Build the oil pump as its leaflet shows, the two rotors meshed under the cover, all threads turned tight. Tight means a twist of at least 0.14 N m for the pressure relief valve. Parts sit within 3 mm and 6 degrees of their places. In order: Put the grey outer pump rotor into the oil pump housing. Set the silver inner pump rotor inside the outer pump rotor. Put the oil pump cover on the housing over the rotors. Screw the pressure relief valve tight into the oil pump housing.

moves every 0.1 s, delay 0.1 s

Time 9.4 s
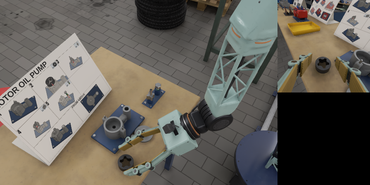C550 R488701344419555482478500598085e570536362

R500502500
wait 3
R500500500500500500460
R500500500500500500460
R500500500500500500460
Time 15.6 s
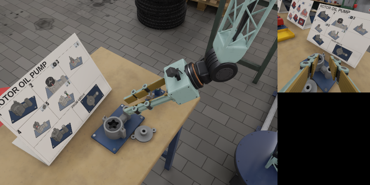C550 R493676387417556496495500600039e585512391

R535505543
R533510541
R530515537500500499500
R523518530
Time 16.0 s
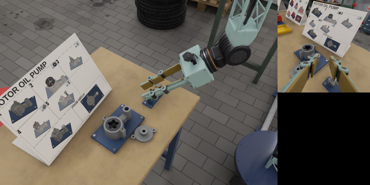C550 R509677405418556495494500600039e587512408

R516519522
R504521513
R495521507
R491518502
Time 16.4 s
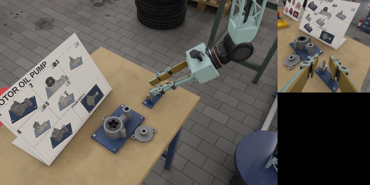C550 R516685415418557495494500600039e582519419

R492513500
R495507499
R497503500
R499502500
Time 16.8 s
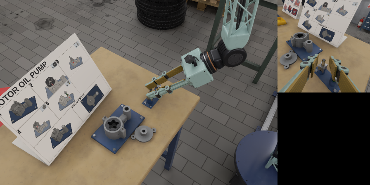C550 R513691415418557495494500600039e578525420

R500501500
hold
hold
R500500500500500500460
hold
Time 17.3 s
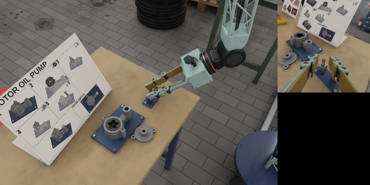C550 R512692415418557496495500600039e577525420

hold
hold
hold
hold
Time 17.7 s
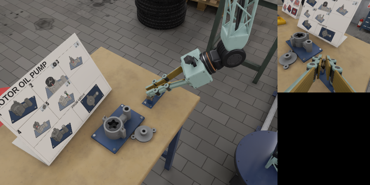C550 R512691415418557496495500600011e577525420

hold
hold
R500496500
R500490500
R500482500
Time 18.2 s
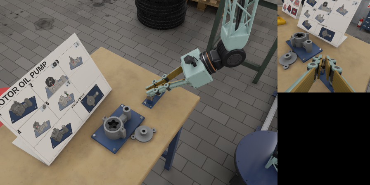C550 R512691415418557496495500600010e578525420

R500474500
R496473495
R487476486500502500500
R477480476500504500500
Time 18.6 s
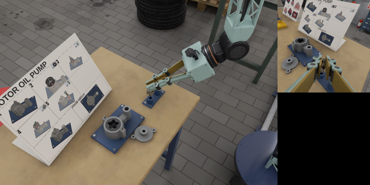C550 R512681414418557495494500600010e585515417

R472479471501505500500
R470480468501505500500
R468485466500505500500
R467491464500505501500
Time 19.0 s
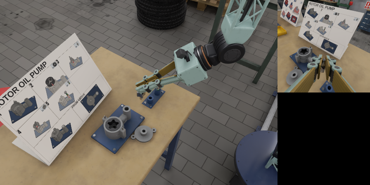C550 R500673403418558500500500600010e589508401

R467497463501505501500
R468501465501504501500
R470505468500504501500
R475506473500503501500
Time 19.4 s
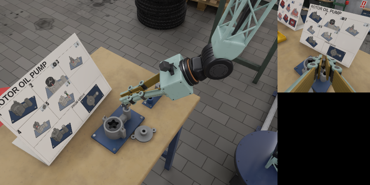C550 R486671388419558506507500600010e588509385

R481505479500503501500
R486504485
R491505490
R494504495500500500500
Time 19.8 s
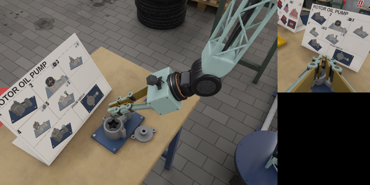C550 R477674379419558510512500599010e585514375

R498503498
hold
R500500500500500501500
hold
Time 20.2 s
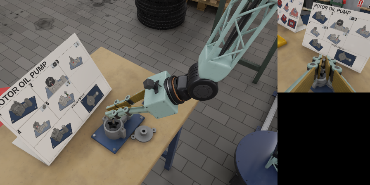C550 R475675377419558510512500599010e583515374

hold
hold
R500505500
R500510500
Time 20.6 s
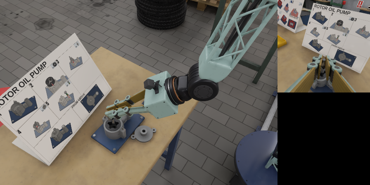C550 R475675377419557510512500599010e583515374

R500513500
R501514500
R501512500
R500508500
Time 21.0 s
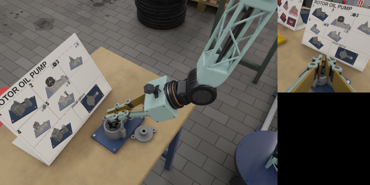C550 R475681377419557510512500599010e580520374

R500506500
R500506500
R500507500
R501509500
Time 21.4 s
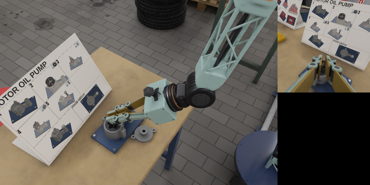C550 R475684377419557510512500599010e578522373

R500511500
R500510500
R500508500
R500504500
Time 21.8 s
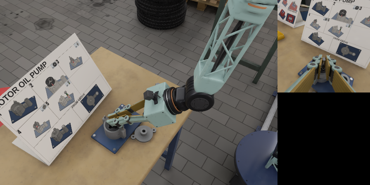C550 R475689377419557510512500599010e575526373

R500501500
hold
hold
R500501500500500499511
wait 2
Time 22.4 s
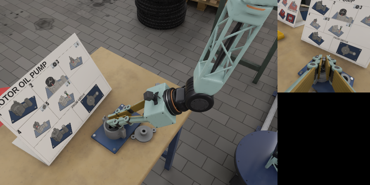C550 R475689377419557510512500599010e574527373

hold
hold
R500500500
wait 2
R507490499500500500533
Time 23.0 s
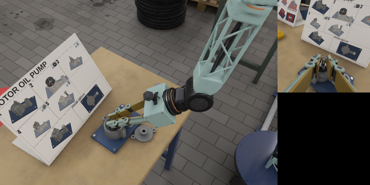C550 R475689377419558510512500599021e574527373

R515481499500499500500
R522481499
R524492499500498500500
R532503498500495500500
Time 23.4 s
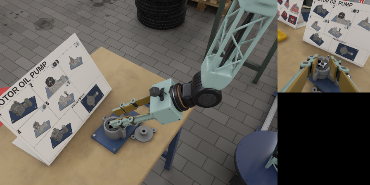C550 R481683377419558509511500599047e579520373

R541510499500493501500
R545515500500491501500
R546517498500490500500
R540515499499492500500
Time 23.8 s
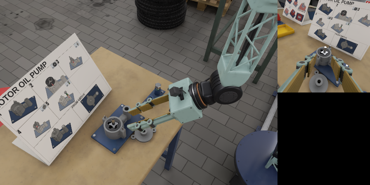C550 R497686376418557502502499600054e579521376

R531513499499494500500
R518511499499495500500
R508510499
R502508500
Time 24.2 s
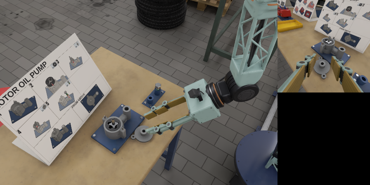C550 R511691375418557494493500600054e574526380

R499505500
hold
hold
hold
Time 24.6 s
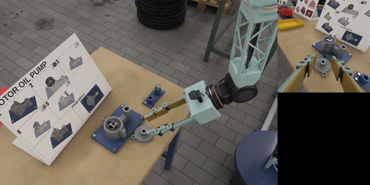C550 R511694375418557493492500600054e573528380

R494508500
R489516499
R487518499
R490514499
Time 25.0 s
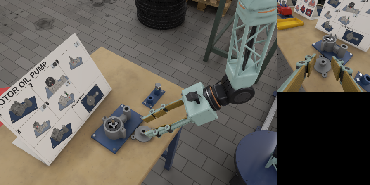C550 R509697375418557493492500600054e570531380

R493511499
R495508499
R497503500
R498502500
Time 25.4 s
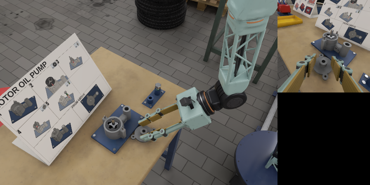C550 R505702374418557493492500600054e567537380

hold
hold
hold
R500500500500500500460
R500500500500500500460
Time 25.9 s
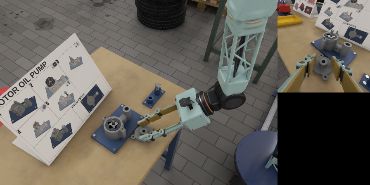C550 R505703374418557493492500600054e567537380

R500500500500500500460
R500500500500500500460
R500500500500500500472
hold
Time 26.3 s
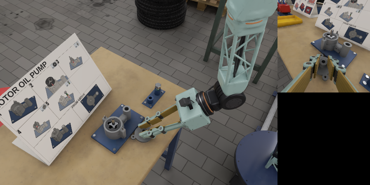C550 R505703374418557493492500600027e567537380

R500496500500502500500
R499489500500505500500
R498480500501509500500
R497472501501514500500
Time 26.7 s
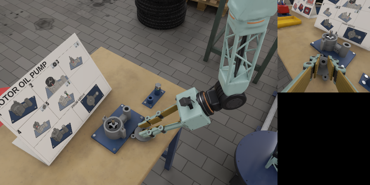C550 R504701375418557495495501600027e568535378

R496468500501517500500
R495465500501519500500
R493467500501520500500
R491470500501520500500
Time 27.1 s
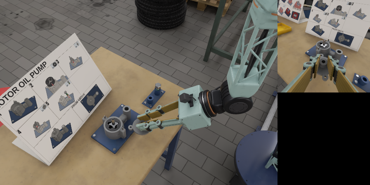C550 R502688375418557512516501599026e579522366

R486476499502520500500
R482481499501520500500
R480487498501518500500
R480492498501515500500
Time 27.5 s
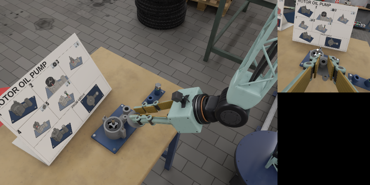C550 R497678376426557535543501590027e588515355

R478496498500513501500
R475498499500512501500
R472500500501511501500
R471500500501512501500
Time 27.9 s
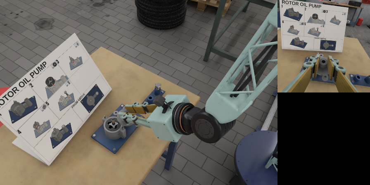C550 R487675376435558550561500579027e587519349

R476501500500512501500
R485501499500511501500
R491502499500508502500
R493503499501505502500
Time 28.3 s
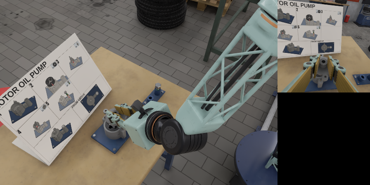C550 R477676376446558561575499566027e581527346

R495504500501502501500
R498504500
hold
R500500500
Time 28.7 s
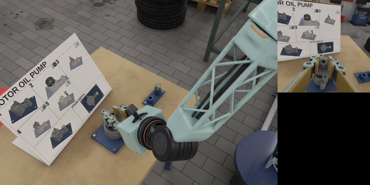C550 R475678376449557564578500563027e579531344

hold
hold
R500502500
R501504500499501500500
R500506500
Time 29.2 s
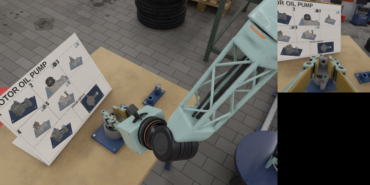C550 R475678376448557564578500563027e579531344

R500507500
R500509500
R500510500
R500509500
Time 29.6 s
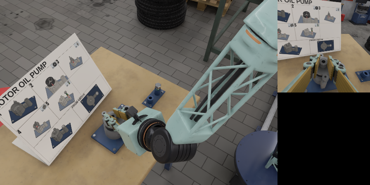C550 R475681376449557564578501562027e577533344

R500507500
R501507500
R501508500
R500507500
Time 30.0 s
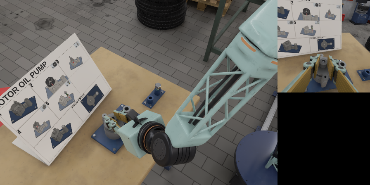C550 R475685376449557564578501562027e576536343

R500504500
R500502500500500500500
R500501500
hold
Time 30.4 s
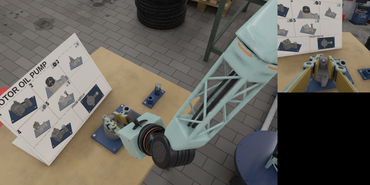C550 R475687376449557564578501562027e575537343

hold
R500501500500500500511
hold
hold
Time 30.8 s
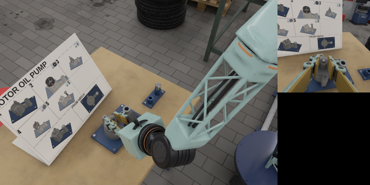C550 R475687376448557564578500562031e575537343

hold
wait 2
R505489494500500500507
R510478488
R513472486
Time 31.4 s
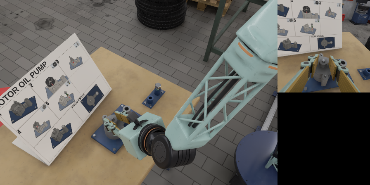C550 R476686375448557564578501563038e576536342

R511476489500499498500
R508484495500496497500
R505492502500493495500
R503499509500490493500
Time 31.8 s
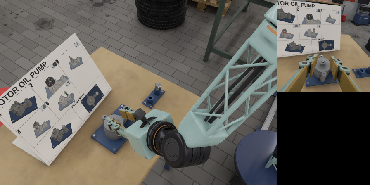C550 R480675370447558562576499565045e583527341

R504500512500487491500
R506500514500485491500
R506500515500485490500
R506500515500484490500
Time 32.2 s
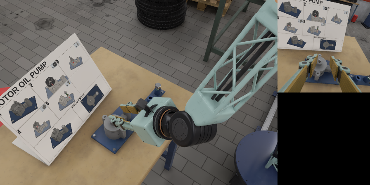C550 R482675375443563553562491578045e586519350

R507499515499484490500
R508499515499484490500
R508500515500483490500
R508500515501483491500
